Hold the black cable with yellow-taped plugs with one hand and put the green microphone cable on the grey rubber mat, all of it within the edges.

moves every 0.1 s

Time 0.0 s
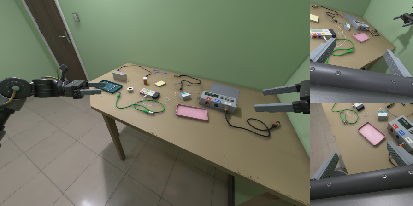C539 R580559319446559559574500568110e579472267 L436572363597514522525474407110e358585289

hold
R500498500 L500498500
R500494500e500494500 L500494500e500494500
R500488500e500487500 L500488500e500488500
R500482500e501481501 L500482499e500482500
R500477499e499478500 L500477499e500478500
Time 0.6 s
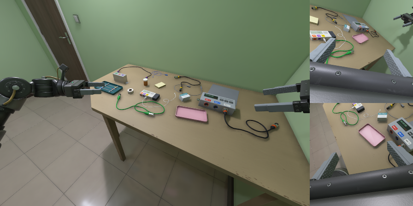C539 R580558320446559559574500567110e579471266 L436572363597514522525474407110e358585289

R500472499e497475497 L500472500e500474501
R500472500e497476497 L500472500e500474501
R500475500e499477498 L500476500e500477500
R500478500e500478500 L500478500e500478500
R500478500e500478500 L500478500e500478500
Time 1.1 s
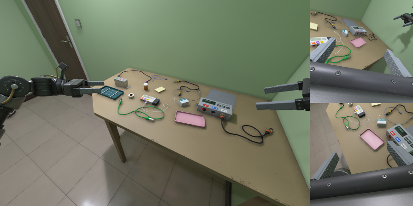C539 R580557320446559559574500567110e578471265 L436570363597514522525474407110e358584290

R500479500e501479501 L500478500e500478500
R500479500e501479500 L500478500e500478500
R500480500e501479501 L500479500e500479500
R500479500e500478500 L500479500e500479500
R500478500e500478500 L500479500e500479500
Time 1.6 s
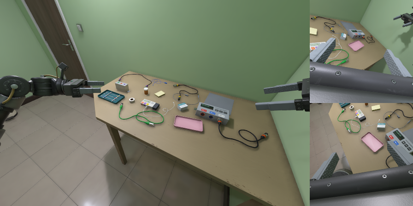C539 R580557320446559559574500567110e578471266 L436570363597514522525474407110e358584290

R500478500e500478500 L500479500e500478500
R500478499e500478500 L500478499e500478500
R500479499e501478501 L500478499e500478500
R500478500e500478501 L500477500e500478500
R500478500e500478500 L500478500e500478500
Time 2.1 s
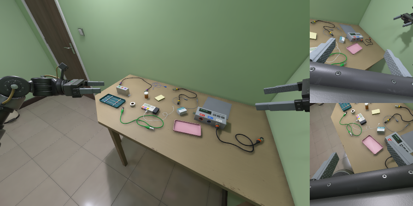C539 R580557319446559559574500567110e578471266 L435570363597514522525474407110e358585290

R500480500e501479501 L500481500e500479499
R500485500e504482504 L500486500e500482498
Re503489504 L500492500
R501498500
hold
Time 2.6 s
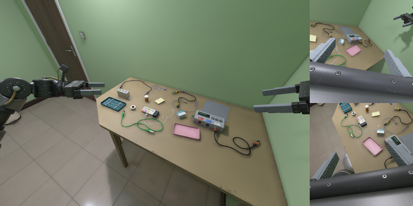C539 R580559320446559559574500567110e579472267 L435572363597514522525474407110e358585289

hold
hold
hold
B503500503
B511500512
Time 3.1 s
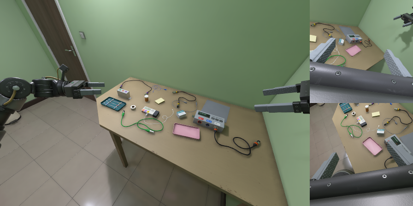C539 R581559320446559559574500567110e579472267 L435572363597514522525474407110e358585290

B522500524
R498501505 L498502503 B533501536
B542502546
R497501505 B551503555
R497500502 L497501502 B558503560
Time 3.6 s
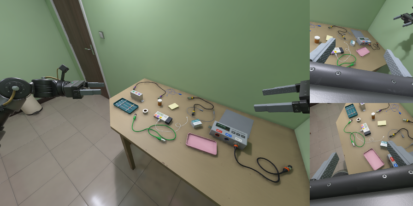C539 R580559320445559559574500567110e579472267 L435572363597514522525474407110e358585289

L498500500 B563504565
B565504570
B567504572
B565504569
R498499500 B563504567
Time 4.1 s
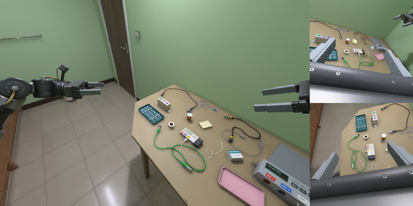C539 R580559320445559559574500568110e579471266 L435572363597514522525474407110e358585288

B558504562
B552503555
B544502545
R501499496 B535502535
R502499496 L502498497 B524501526
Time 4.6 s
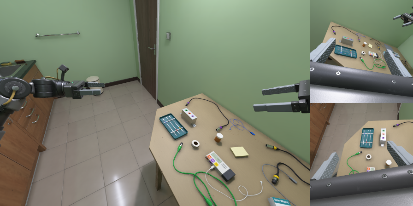C539 R580559320446560559574500568110e579471266 L435572363597514522525474407110e358585288

L502498497 B512501513
R503498495 B504501502
R503498495 B501501493
R502499497 L502498498 B501501485
B502501477
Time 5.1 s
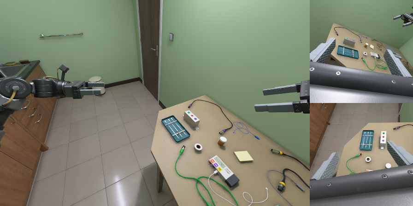C538 R580558320446559560574500567110e579472267 L435572363597514522525475406110e358585290

R500501502 L501501503 B504501469
B505500461
B505500453
R502500498 L502499499 B506500447
L502499499 B507500441
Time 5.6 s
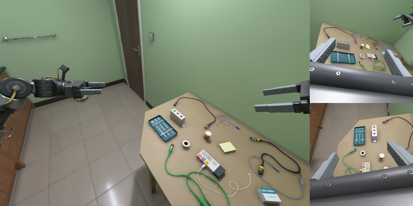C539 R581559319446559559574500567110e579472267 L436572363597513522525474407110e359585289

R501500500 B508500435
L501501501 B509500431
B509500426
R501500499 B510500421
B510500417
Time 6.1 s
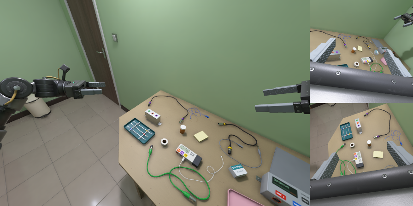C539 R581559319446559559574500567110e580472266 L436572363597513522525474407110e359585289

B510500416
B510500415
B511500414
B511500413
B510500414
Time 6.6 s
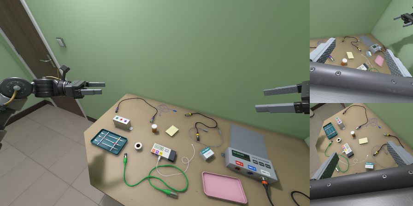C539 R581559319446559559574500567110e580472266 L436572363597514522525474407110e359585289

B510500416
L501499499 B510500420
B510500423
B509500427
B508500433
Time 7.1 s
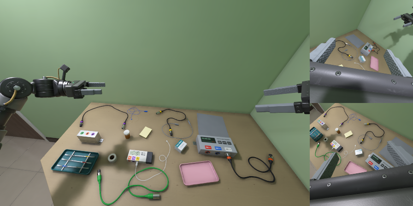C539 R581559319446559559574500567110e580472266 L436572363597514522525474407110e359585289

B508500438
B507500446
R499500500 B506500453
L498500499 B505500460
B505500468
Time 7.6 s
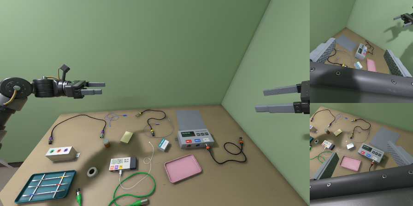C539 R581559319446559559574500567110e579472266 L436572363597514522525474407110e358585289

R499499500 B504501477
B502501486
R499500501 L498500499 B501501494
hold
hold
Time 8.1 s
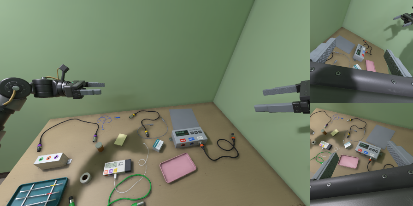C539 R580559320446559559574500567110e579472267 L435572363597514522525474407110e358585289

L500500500
R500500500
hold
hold
hold
R500500500 B500500500
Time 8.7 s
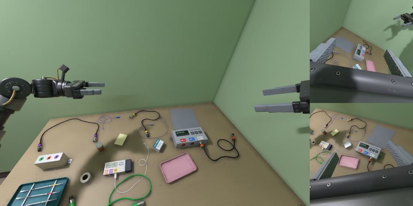C539 R580559320446559559574500567110e579472267 L436572363597514522525474407110e358585289

R503502503500501498500
R510505507501503495500
R518509513502505491500e492505516
R527513518504507486500e489509525
R536516523505508481500e485513532
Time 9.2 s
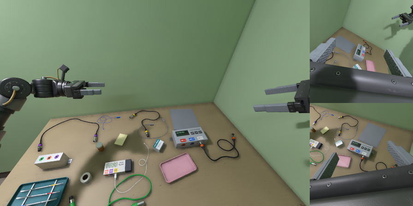C539 R587562324457563564577490563110e576474273 L436572363597514522525474407110e358585289

R544517527506508476500e481517536
R550516529506508471500e477521541
R555513530507507466500e474527545
R556508531507505462500e472533548
R554502533507502458500e469540549
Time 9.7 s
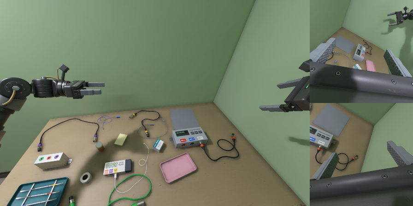C539 R613569338500568573567445551110e566485294 L436572363597514522525474407110e358585289

R547496535508499456500e468546547
R537491538508495454500e467552544
R525487541507491454500e466556540
R511484544507488454500e466560536
R497485545508485456500e467563531
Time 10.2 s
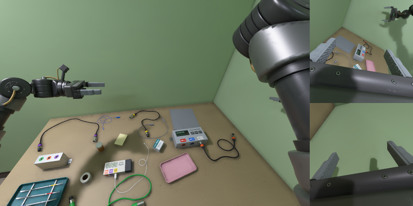C539 R630565357536544582502411547110e551511315 L436572363597514522525474407110e358585289

R482489544508483459500e469563524
R471493542508482463500e472562518
R462497538508481467500e473558512
R458502532508482472500e476553508
R456506526508483476500e478547505
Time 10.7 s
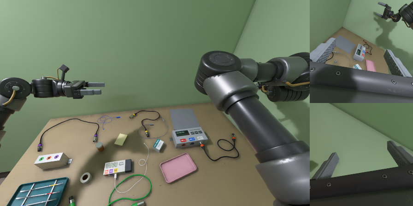C539 R616562378526513596438426527110e537540324 L436572363597514522525474407110e358585289

R459507520507484481500e484541501
R465507515506487485500e486531500
R473506510504490489500e490523499
R482506505503494493500e494516499
R491501502502497497500e498506500
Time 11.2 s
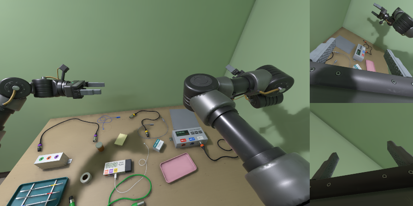C539 R600565385507501600418443507110e531554324 L436572363597514522525474407110e358585289

Re499502500
hold
hold
hold
hold
R502499500
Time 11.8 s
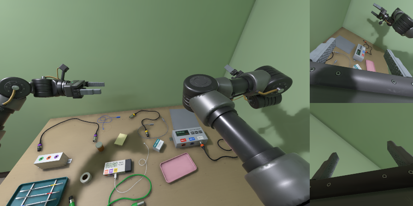C539 R599565385506500600418444505110e531555324 L436572363597514522525474407110e358585289

R504497499500500499500
R508494498500501498500e503503501
R511492497501502497500e504499501
R515488496501502496500e505501502
R518486496501502494500e507508503
